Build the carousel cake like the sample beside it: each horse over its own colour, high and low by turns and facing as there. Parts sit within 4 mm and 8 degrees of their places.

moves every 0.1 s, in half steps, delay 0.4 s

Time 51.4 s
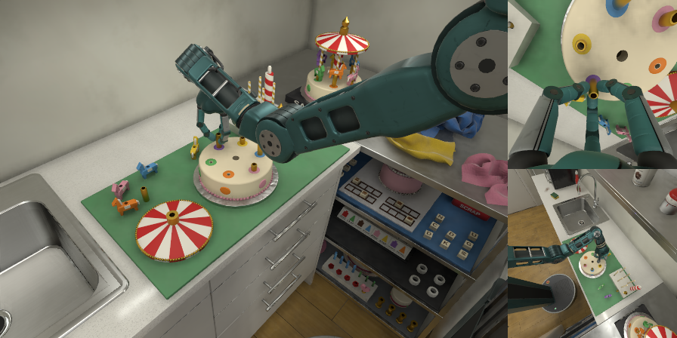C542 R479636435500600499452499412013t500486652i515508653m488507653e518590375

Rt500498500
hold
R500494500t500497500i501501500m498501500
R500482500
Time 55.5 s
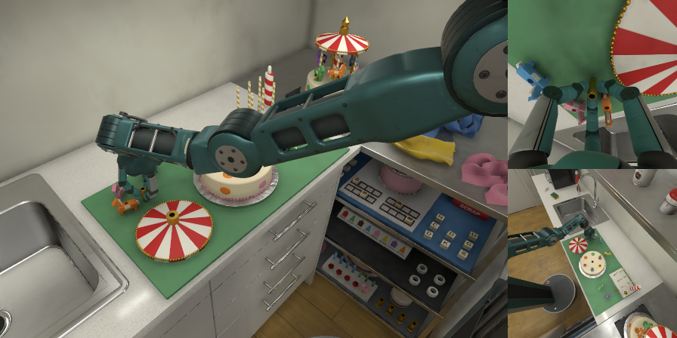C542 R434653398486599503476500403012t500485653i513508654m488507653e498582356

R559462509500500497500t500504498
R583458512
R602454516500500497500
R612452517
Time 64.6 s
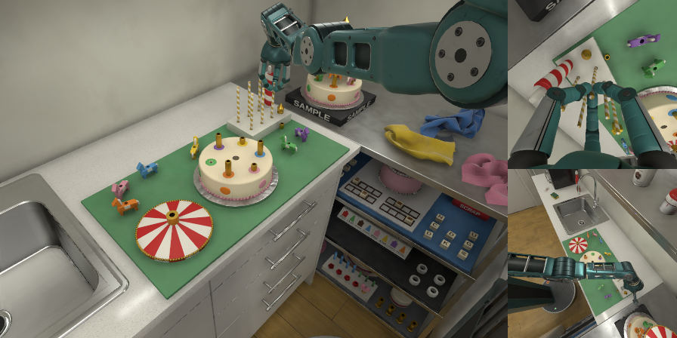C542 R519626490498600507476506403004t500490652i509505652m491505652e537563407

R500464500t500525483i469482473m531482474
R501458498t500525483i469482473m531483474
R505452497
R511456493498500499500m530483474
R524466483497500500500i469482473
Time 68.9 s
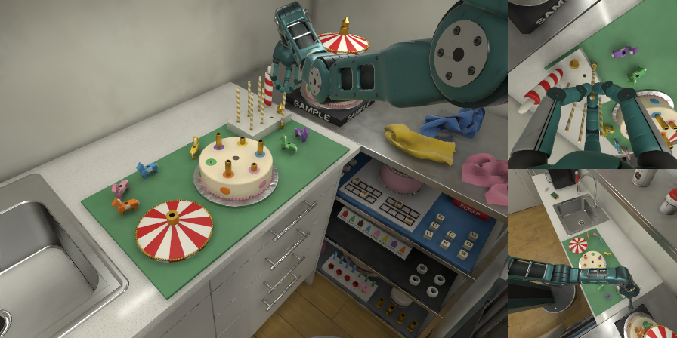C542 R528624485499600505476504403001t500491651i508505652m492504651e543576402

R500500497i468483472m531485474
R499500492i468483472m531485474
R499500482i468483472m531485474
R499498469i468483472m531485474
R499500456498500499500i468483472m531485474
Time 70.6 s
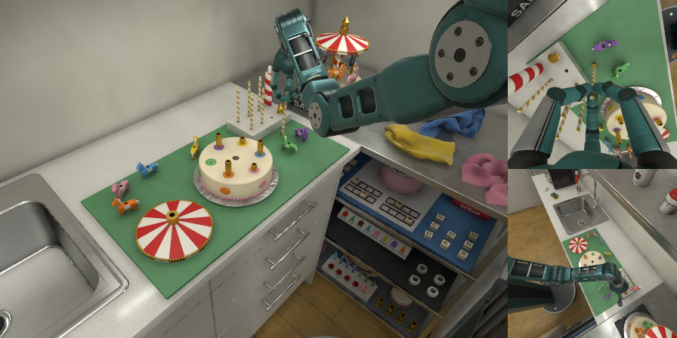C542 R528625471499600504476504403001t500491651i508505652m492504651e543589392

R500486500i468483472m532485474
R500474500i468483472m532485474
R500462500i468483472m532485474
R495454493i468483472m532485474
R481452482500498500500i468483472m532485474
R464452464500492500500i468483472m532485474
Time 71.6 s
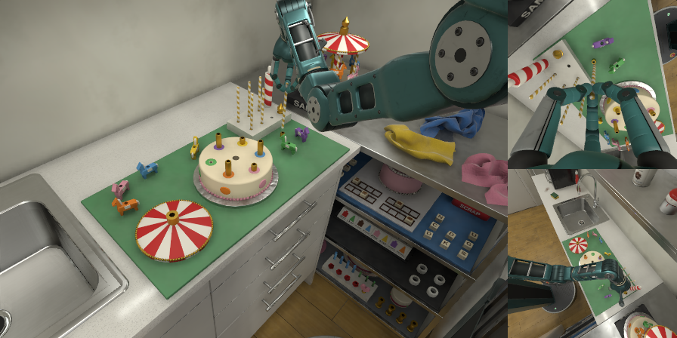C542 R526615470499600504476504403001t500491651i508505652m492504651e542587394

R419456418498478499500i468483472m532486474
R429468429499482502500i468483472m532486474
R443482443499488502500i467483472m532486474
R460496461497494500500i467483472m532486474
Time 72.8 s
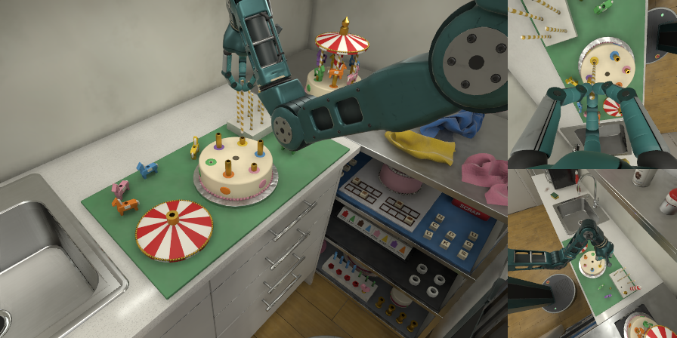C542 R496600439498600503502503400001t500491651i508505652m492504651e525589383

Ri467483472m532486474
Ri467483472m532486474
R500502500i467483472m532486474
R502506501i467483471m532486473
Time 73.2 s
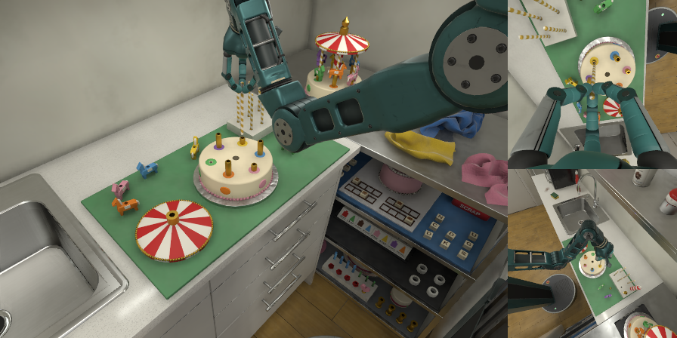C542 R496600439498600503502503400001t500491651i508505652m492504651e525590382

R502510501i467483471m532486473
R502514501t501523485i467483471m532486473
R500516500t501523485i467483471m532486473
R500516500t501523485i467483471m532486474
R500514500t501523485i467483471m532486474
R500516500t501523485i467483471m532486473
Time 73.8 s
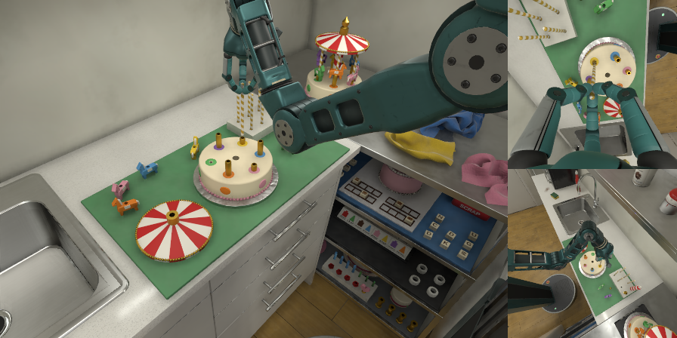C542 R496601439498600503502503400001t500491651i508505652m492504651e526590382

R500520500t501523485i467483471m532486473
R500520500t501523485i467483471m532486473
R500518500t501523485i467483471m532486474
R500516500t501523485i467483471m532486474
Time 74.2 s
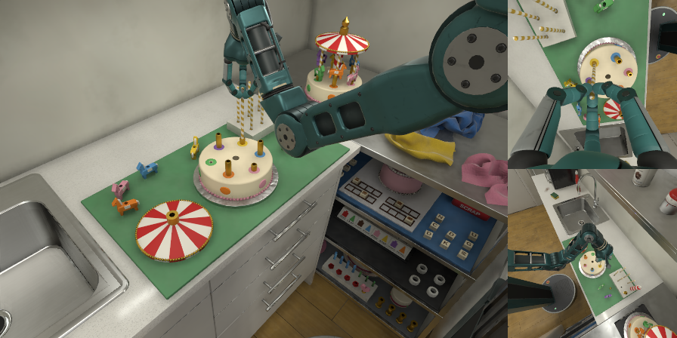C542 R496605440498600503502503400001t500491651i508505652m492504651e526592381

R500520500t501523485i467483471m532486473
R500526500502500501500t501523485i467483471m532486473
R500530500t501523485i467483471m532486473
R500528497t501523485i467483471m532486474
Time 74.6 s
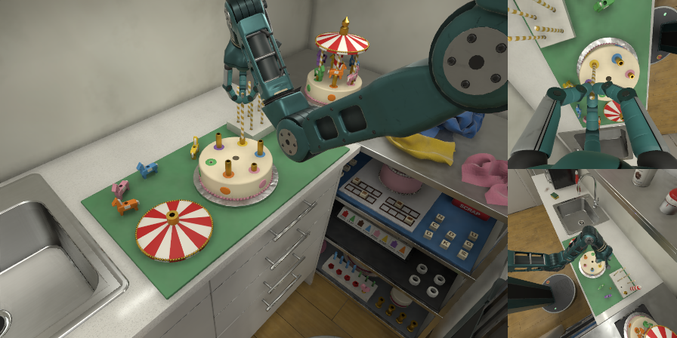C542 R496609440498600503502503400001t500491651i508505652m492504651e528594379

R500522497501500498500t501523485i467483470m532486473
R500514500t501523485i467483470m532486473
R499508502t501523485i467483470m532486473
R500504500t501523485i467483471m532486473
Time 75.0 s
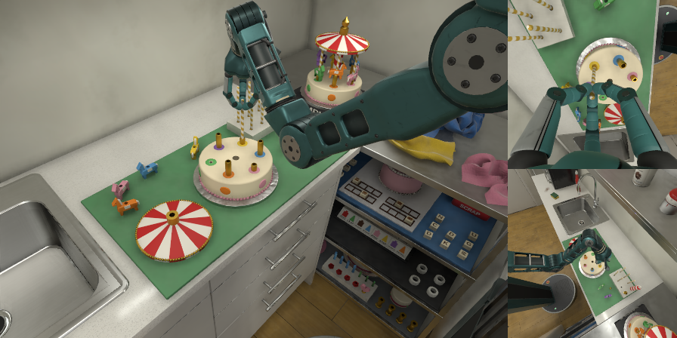C542 R496613440498600504502504400001t500491651i508505652m492504651e529596377

R501504498t501523485i467483471m532486473
Rt501523485i467483471m532486473
R500502500i467483471m532486474
R500502500i467483471m532486474
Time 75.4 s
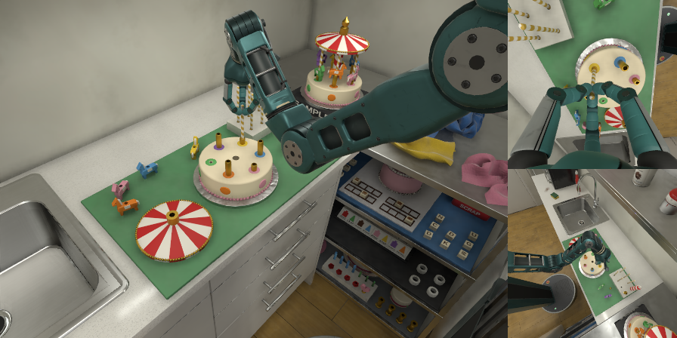C542 R496617439498600504502504400001t500491651i508504651m492504651e530597376

Rt501523485i467483471m532486473
Rt501523485i467483471m532486473
Rt501523485i467484471m532486473
Rt500514492i478489485m521491486
Rt500502499i496498498m504498498
Rt500499500i501500500m499500500
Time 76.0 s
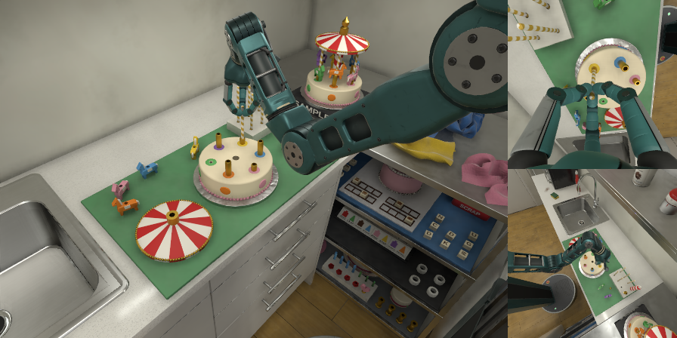C542 R496617439498600504502504400002t500490652i508505652m492505652e530598376

Rt500499500i501501500m499500500
R500498500t500501499i499500499m501500499
R500488500t500500499i500500499m500500499
R500474503t500497499i503501499m497502499
R505458507t500489500i509505500m491505500
R515456517500502500500t500488501i510506501m490506501
R531474532500504500500t500492501i507504501m493504501
R550502550497508500500
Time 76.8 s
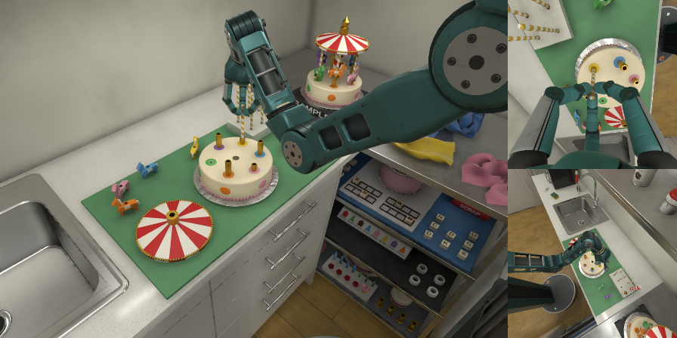C542 R496617439498600504502504400006t500489652i510506652m490506652e530597376

R566526565497512500500
R575544577497516500500
R576556578498516499500
R574566574498516499500
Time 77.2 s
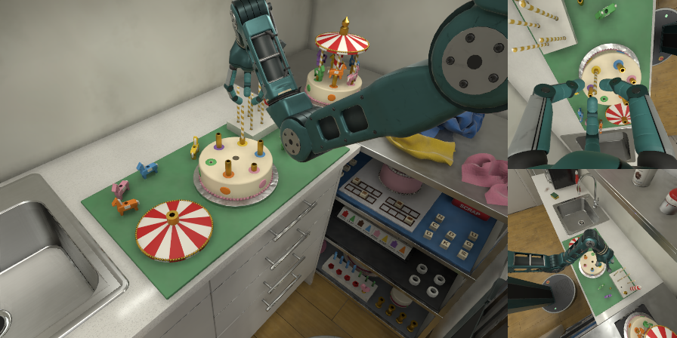C542 R500610444498600504500504400028t500477652i519511652m481511652e529594380

R568578569498516499500
R560588560498516499500
R545592546501516498500
R529588531501512498500
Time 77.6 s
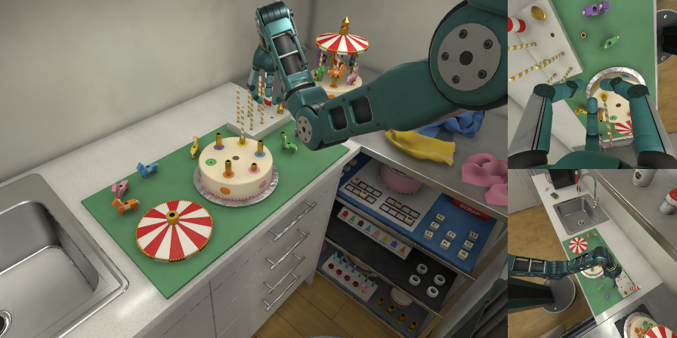C542 R515619459499600502489501401029t500477652i520511652m480511652e537592386

R515572517501508498500
R505552507
R502532501
R500518500
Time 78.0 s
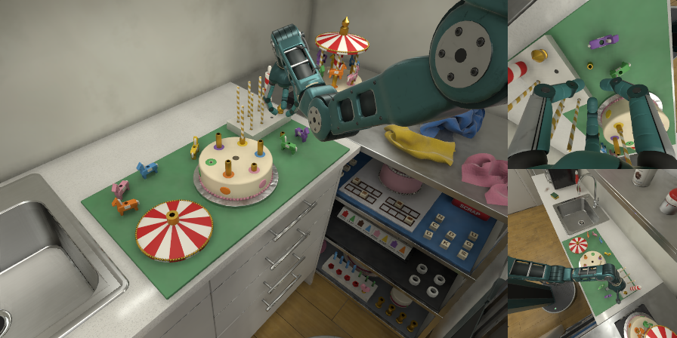C542 R525634469500600500480500402029t500477652i520511652m480511652e543590391

hold
hold
hold
R500508500
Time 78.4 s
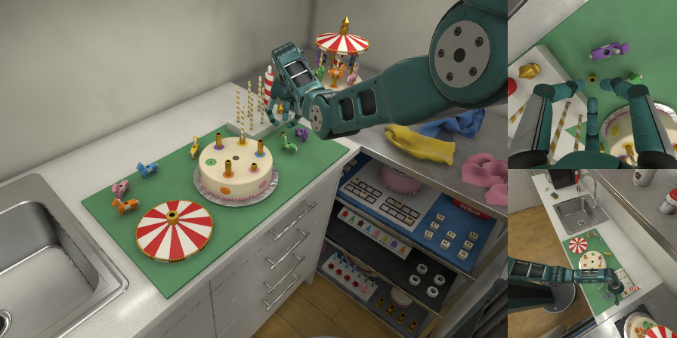C542 R528646472500600500476500403029t500477652i520511652m480511652e544590392

R501516498
R501530498
R501542498
R500544500
R500536500t500502500i498499500m502499500
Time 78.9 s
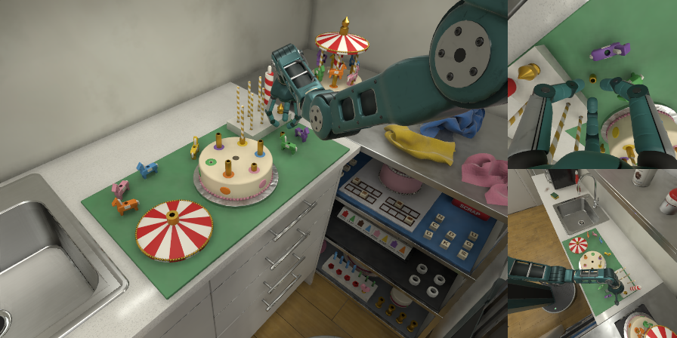C542 R528647472500600500476500403029t500477652i520511652m480511652e544590392

R500522500t500505500i496498500m504498500
R500514500
Rt500505500i496498500m504498500
Rt500505500i496498500m504498500
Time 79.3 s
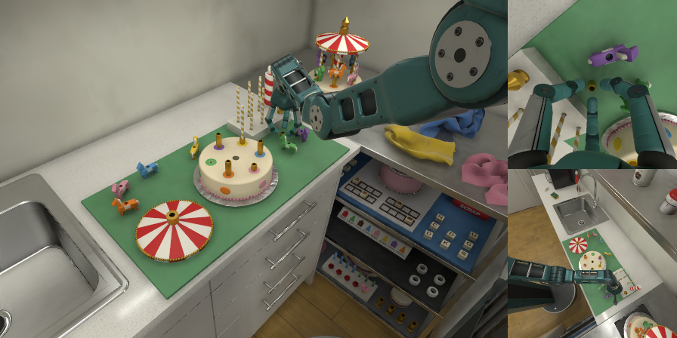C542 R528655471500600500476500403029t500477652i520511652m480511652e544590392

Rt500505500i496498500m504498500
Rt500505500i496497500m504498500
Rt500505500i495497500m504498500
Rt500502499i497498498m503498498
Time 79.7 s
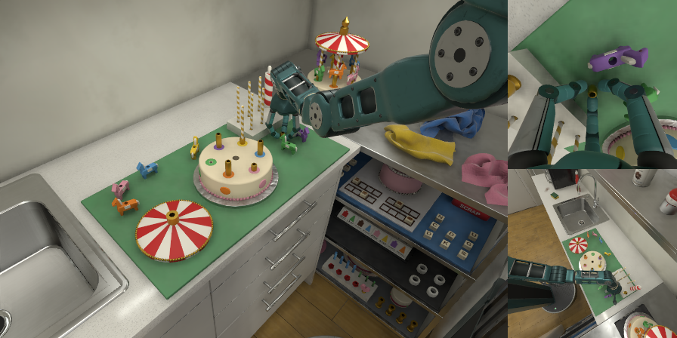C542 R528658472500600500476500403020t500482652i516509652m484509652e543589392

R500500500t500504497i493496496m507496496
R500490500i493496495m508496495
R500474500t500505497m507496496
R500450497499498502500i494497497
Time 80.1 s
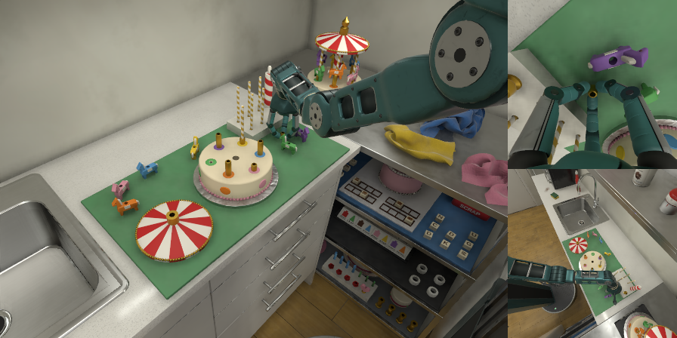C542 R528658472500600500476501403012t500487653i513507653m487508653e543589392

R499428494499496502500
R496404486500492500500t500504498
R491390473500486500500
R483390454500482500500
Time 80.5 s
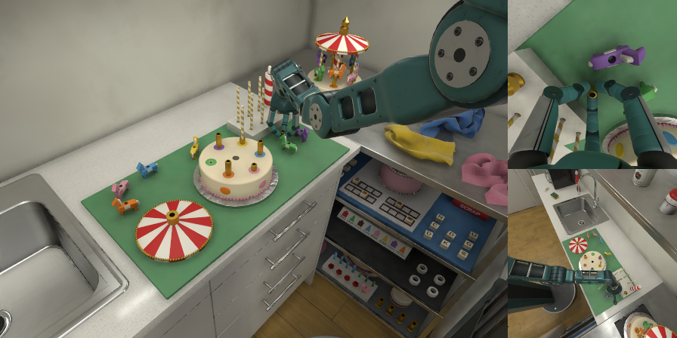C542 R528657472500600500476500403011t500487652i512507652m487507652e544590392

R475402435498482499500
R467428413498482499500
R461450398497480500500
R448470388497480500500
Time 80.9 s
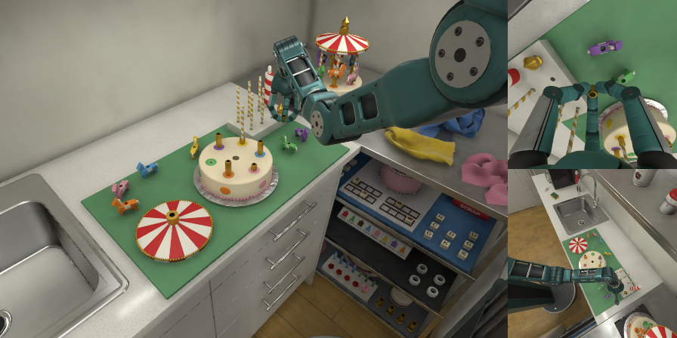C542 R527638469500600501482501402011t500487652i512507652m487508652e544592389

R435478388497480500500
R421484397498480499500
R407484411498480499500
R392484427497482500500
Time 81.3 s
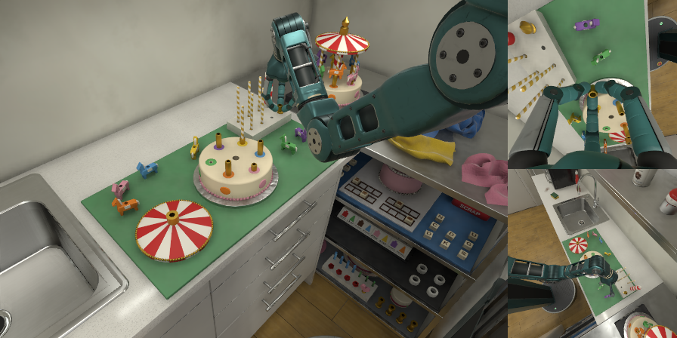C542 R521622453500600501495501400011t500487652i512507652m487508652e542598382

R386488441497482500500
R388506452497480500500
R395530458500482500500
R420558470500486500500
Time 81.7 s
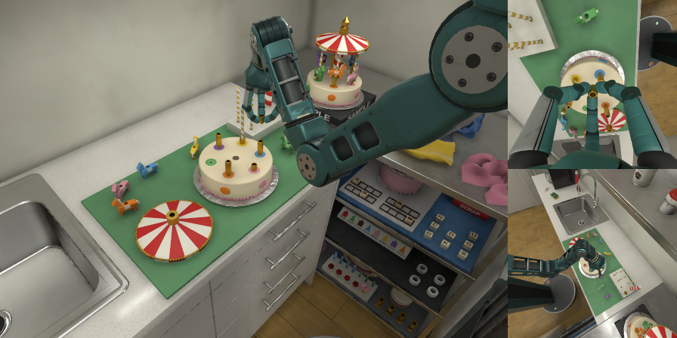C542 R506618432500600501509501400011t500487652i512507652m487508652e536603372

R445578479499488502500
R470580489499492502500i494498497
R488566496i494498497
R497542500i494498497
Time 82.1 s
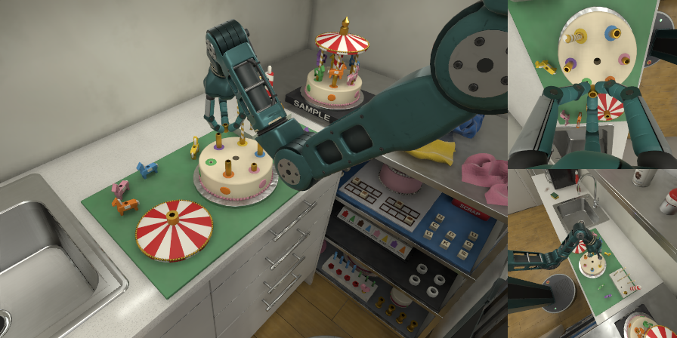C542 R483619421500600500522500402011t500487652i512507652m487508652e526600367

R500524500i494498497
R500514500i494498497m507495496
R500510500i494498497
R502506501i494498498m507495496
